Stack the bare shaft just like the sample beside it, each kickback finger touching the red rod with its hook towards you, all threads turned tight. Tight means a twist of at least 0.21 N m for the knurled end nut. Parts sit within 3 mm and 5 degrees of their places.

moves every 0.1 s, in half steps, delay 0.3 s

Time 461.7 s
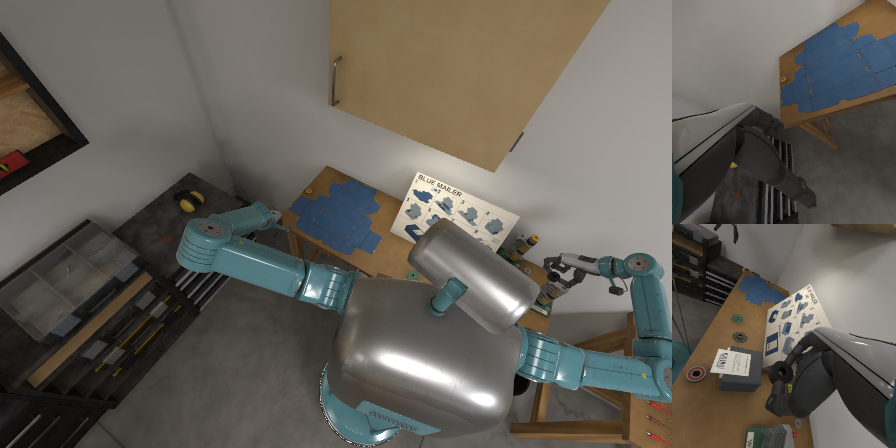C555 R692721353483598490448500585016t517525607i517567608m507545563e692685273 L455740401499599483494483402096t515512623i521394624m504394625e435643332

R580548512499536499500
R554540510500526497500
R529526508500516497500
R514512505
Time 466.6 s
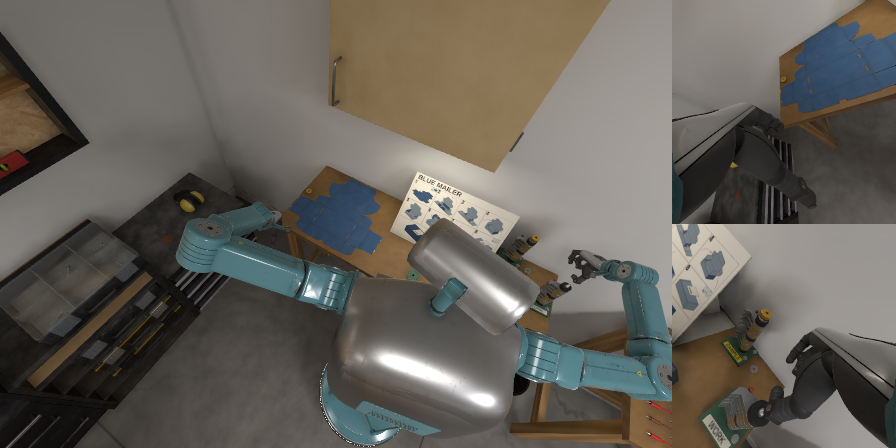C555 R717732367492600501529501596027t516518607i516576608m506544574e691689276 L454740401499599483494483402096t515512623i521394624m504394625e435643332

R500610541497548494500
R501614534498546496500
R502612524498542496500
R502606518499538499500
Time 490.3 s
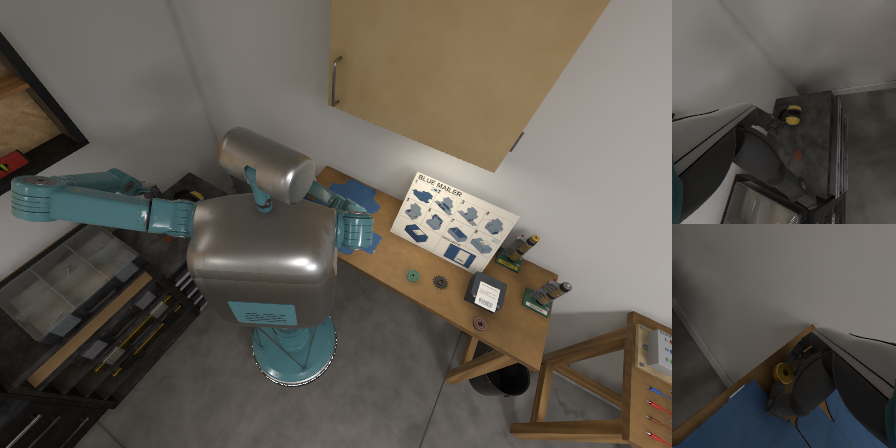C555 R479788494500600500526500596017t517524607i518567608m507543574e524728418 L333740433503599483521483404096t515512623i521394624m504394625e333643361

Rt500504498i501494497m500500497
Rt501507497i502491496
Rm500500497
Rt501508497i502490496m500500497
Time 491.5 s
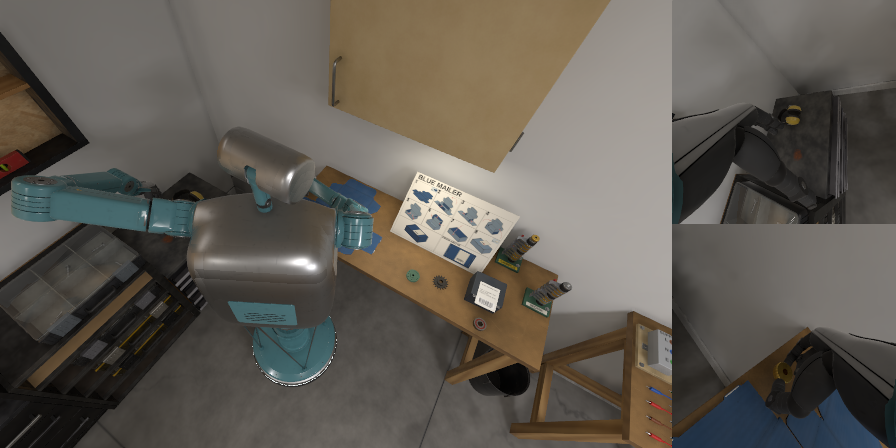C555 R480781493500600499526500597012t518527606i518565608m507543566e526728419 L333740433503599483521483404096t515512623i521394624m504394625e333643361

R497442453
R498464462500500500500
R498482478500500500500
hold
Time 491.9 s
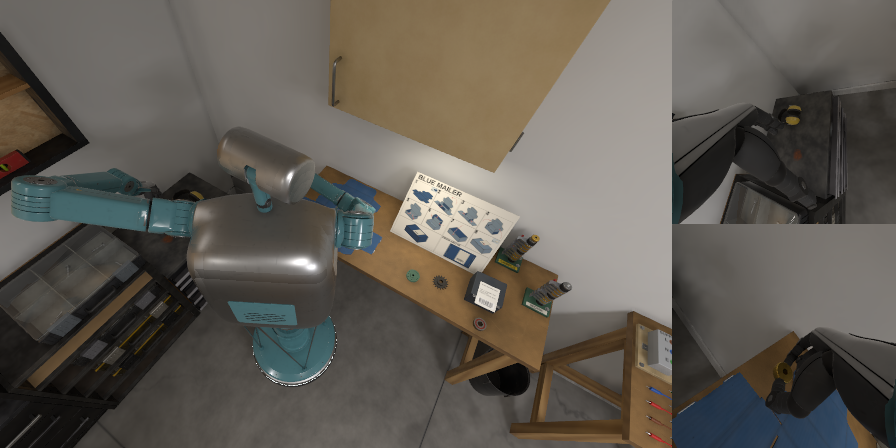C555 R479764483500600500526500596013t518527606i518565608m507544564e533726419 L333740433503599483521483404096t515512623i521394624m504394625e333643361

hold
hold
B500499500
B498496498
B495489495
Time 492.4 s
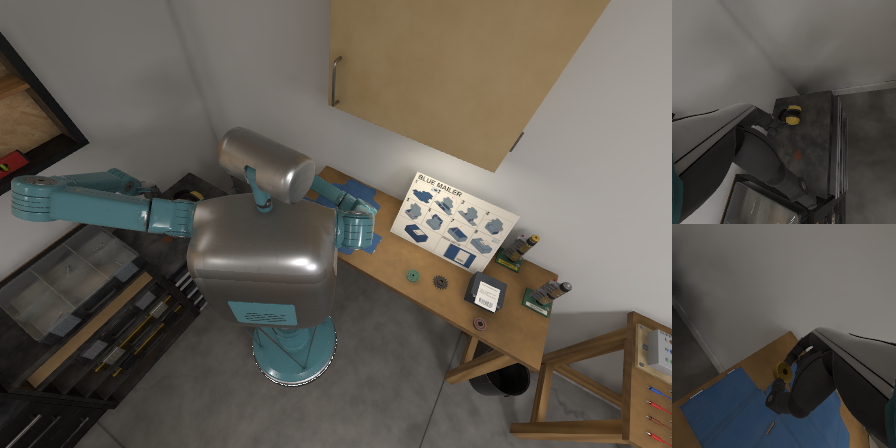C555 R479760479500600500526500596013t518527606i518565608m507544563e534727418 L333740433503599483521483404096t515512623i521394624m504394625e333643361

B492481492
Rt498507498m500501500 B488473488
B485467485
B482461482
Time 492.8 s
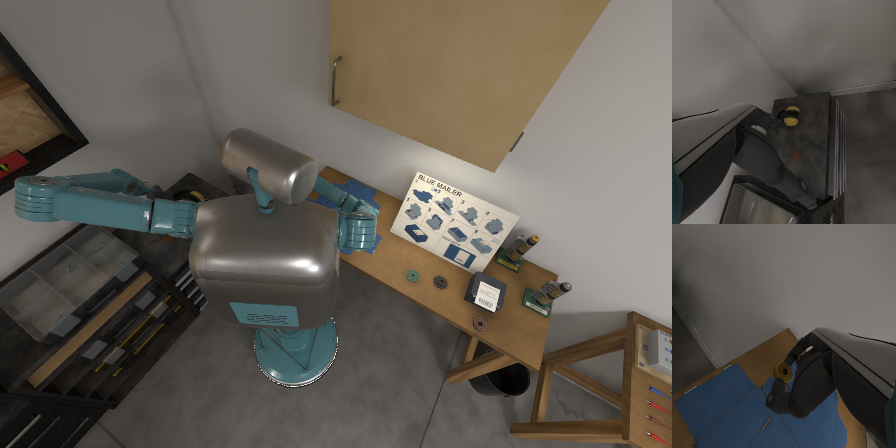C555 R483760477500600500527500596013t518527606i518565608m507544563e537727416 L336740433503598483520483404096t515512623i521394624m504394625e335643361

B479455479
B477450477
B475446476
B473443474
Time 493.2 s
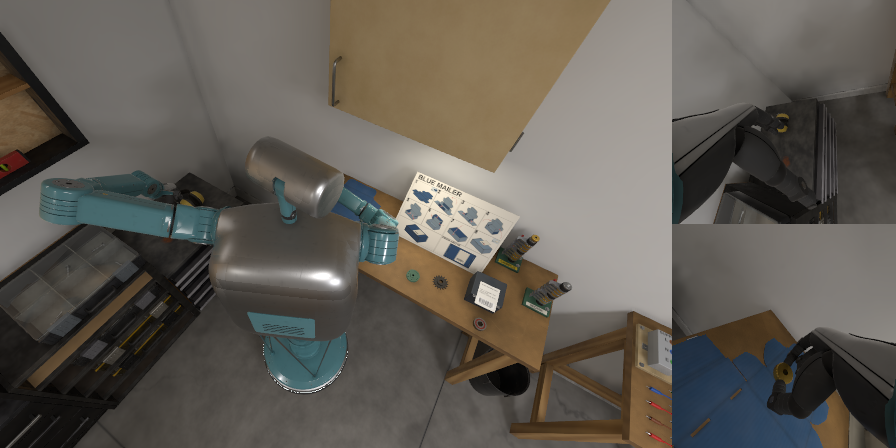C555 R505760468500600500532500595013t516527607i518565608m507545563e553727406 L356740431502598483515483403096t515512623i521394624m504394625e350643359

Rt501507497 B472440473
B472439472
B471439472
B471439472
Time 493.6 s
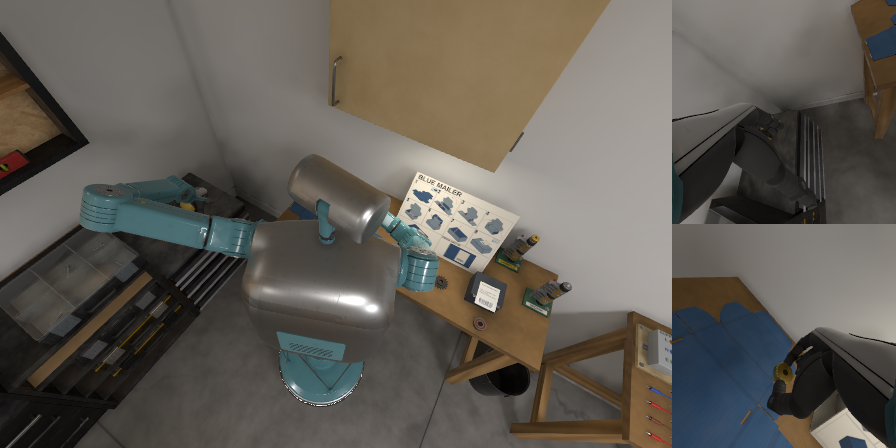C555 R538760451500600500540500592013t516527607i518565608m507545563e580727386 L387740426501598483508483402096t515512623i521394624m504394625e374643355

B472440473
B474443474
B475447475
B477451477
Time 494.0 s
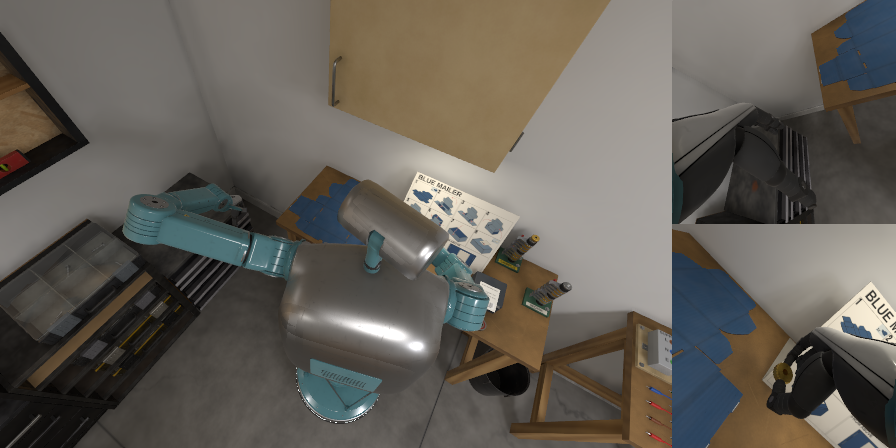C555 R573760429500600500547500588014t517527607i518565608m507545563e609727360 L420740417499599483499483401096t515512623i521394624m504394625e401643348

B480455479
B482461482
B485467485
B488474488
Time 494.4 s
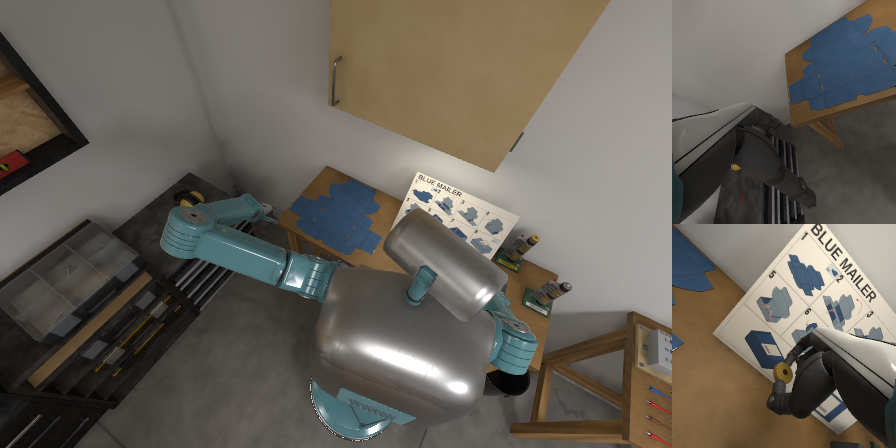C555 R601760408500600500554500584014t517527607i518565608m507545563e633727336 L448740407498599483492483402096t515512623i521394624m504394625e424643340

B492481492
B495489495
hold
hold
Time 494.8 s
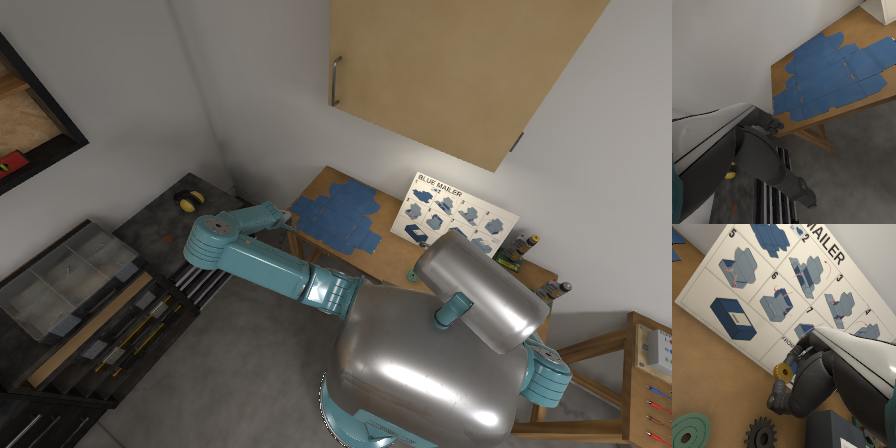C555 R617760395500600500558500582014t517527607i518565608m507545563e647727320 L464739401497599483487483402096t515512623i521394624m504394625e438643334

hold
hold
hold
hold
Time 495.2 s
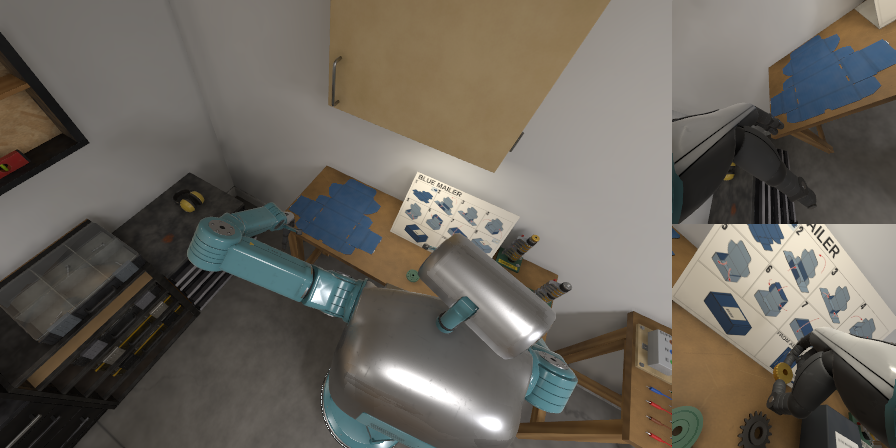C555 R618760393500600500558500581014t517527607i518565608m507545563e649727317 L465740400497599483487483402096t515512623i521394624m504394625e441643333

hold
R528492491492496504500
R560482479484490507500
R589472469478486511500
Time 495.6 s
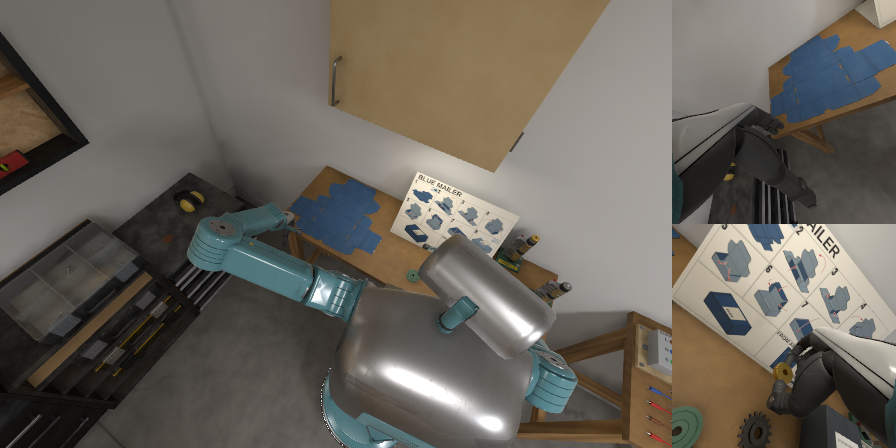C555 R618760393500600500558500581014t517527607i518565608m507545563e649727317 L465740400497599483487483402096t515512623i521394624m504394625e441643333

R604464463477484512500
R612460460478482511500
R614460458480484509500e573458461
R614460458485486506500e567456459
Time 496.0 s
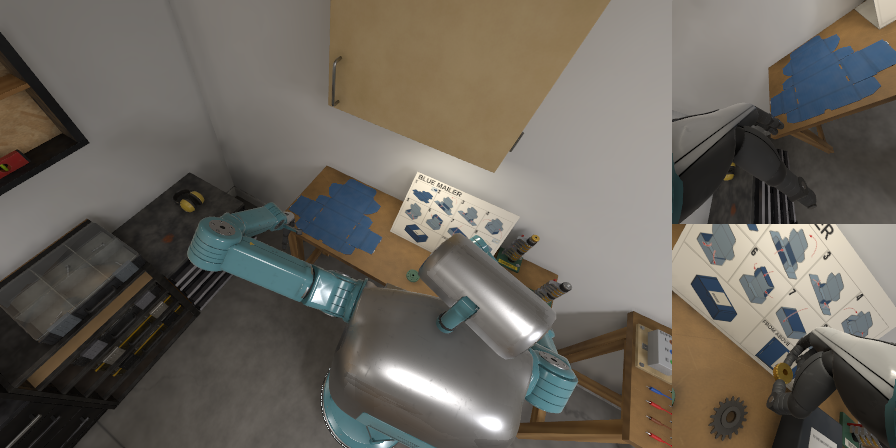C555 R632756388495599487551514585014t517527607i518565608m507545563e657724313 L466740400497599483487483402096t515512623i521394624m504394625e441643333

R612460460489486504500
R614462458493488502500
R613462455497488500500
R613466455504490498500
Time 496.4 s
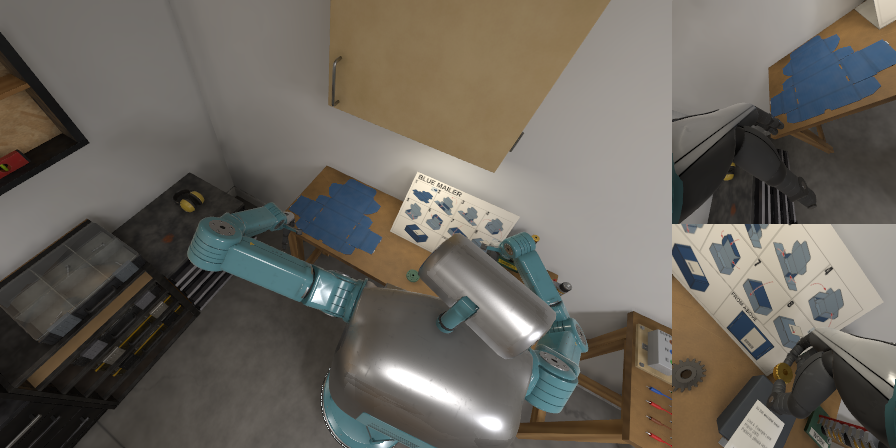C555 R657747378491596474540527588014t517527607i518565608m507545563e673716304 L465740400497599483487483402096t515512623i521394624m504394625e441643333

R613468455510492498500
R615472454513492497500
R616476455517492495500
R615484457522494495500
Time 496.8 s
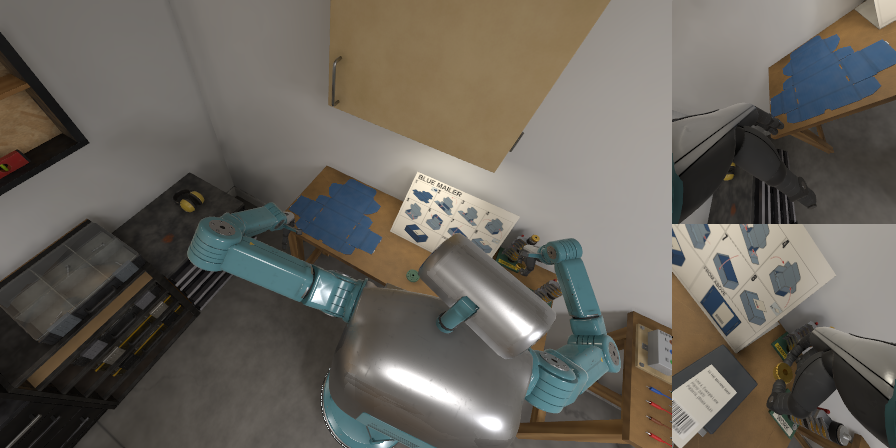C555 R681740369494596474532527591014t517527607i518565608m507545563e683708292 L465740400497599483487483402096t515512623i521394624m504394625e441643333

R609492457525496495500
R589500464522498495500
R564504475518498497500
R537506486513500497500t501507496
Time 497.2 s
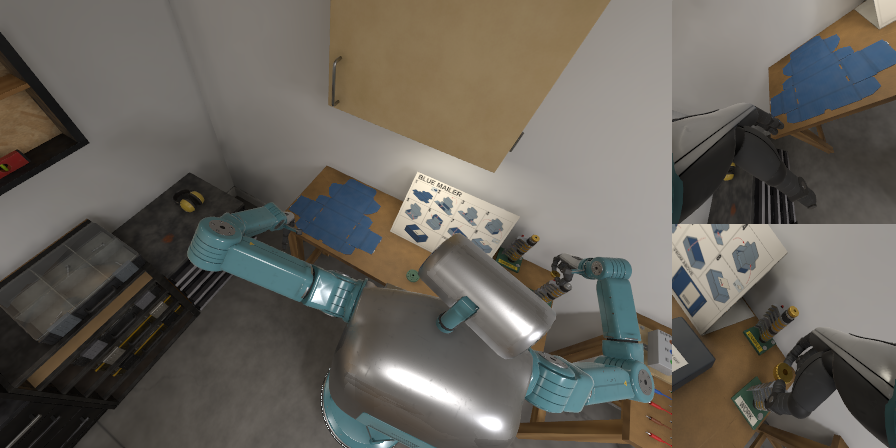C555 R706735360497599488528513595014t517527607i518565608m507545563e689702276 L465740400497599483487483402096t515512623i521394624m504394625e441643333

R518504494507500498500
R507502498
hold
hold
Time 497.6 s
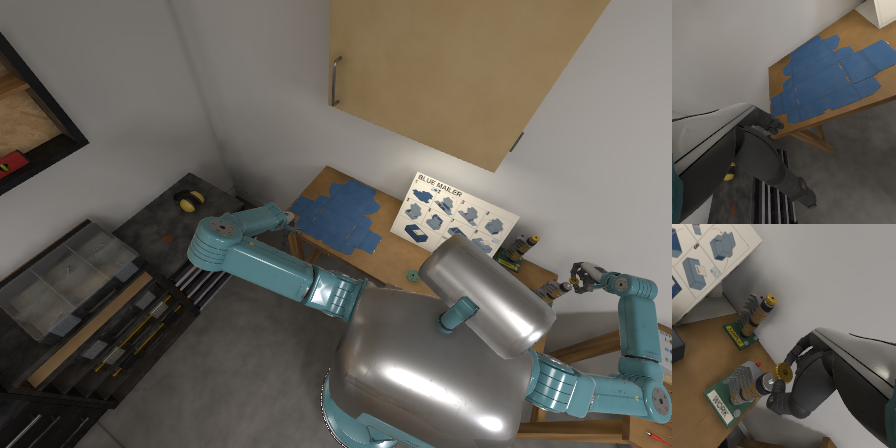C555 R719736355500600499527501596013t517527607i518565608m507545563e690700266 L465740400497599483487483402096t515512623i521394624m504394625e441643333

hold
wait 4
R497500500
hold
hold
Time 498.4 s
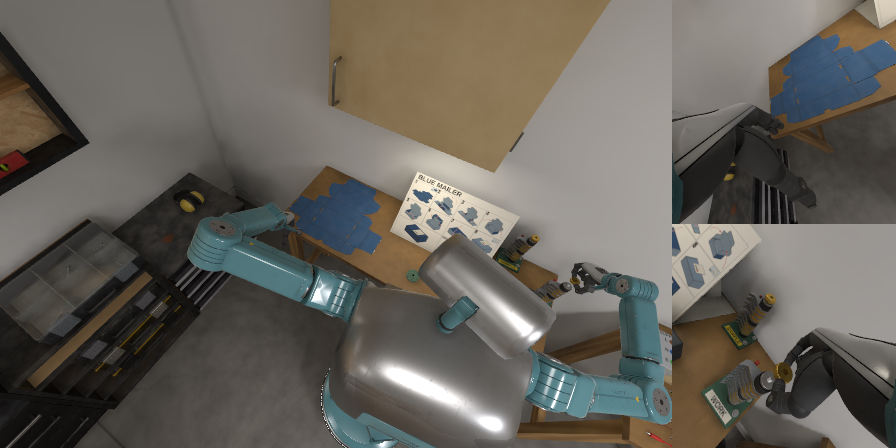C555 R719736355500600500527500596013t518527606i518565608m507545563e690700265 L465740400497599483487483402096t515512623i521394624m504394625e441643333

hold
R500510497
R498520496
R498516499
hold
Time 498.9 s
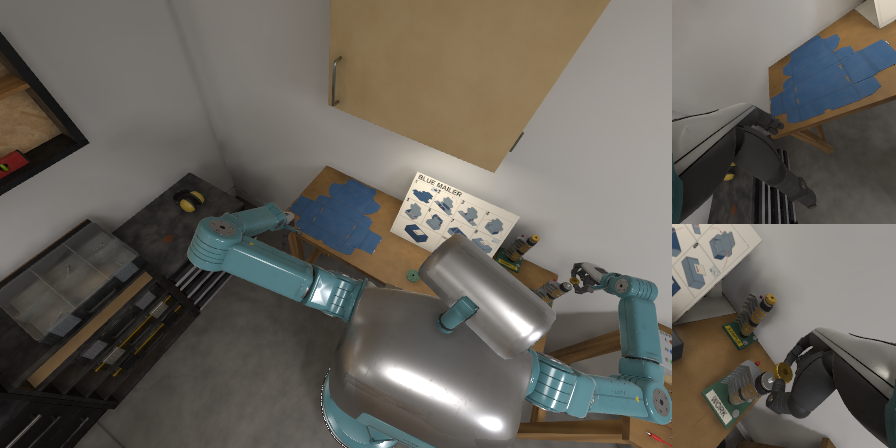C555 R719736355500600500527500596013t518527606i518565608m507545563e690700265 L465740400497599483487483402096t515512623i521394624m504394625e441643333

R500500500
hold
hold
R500504500
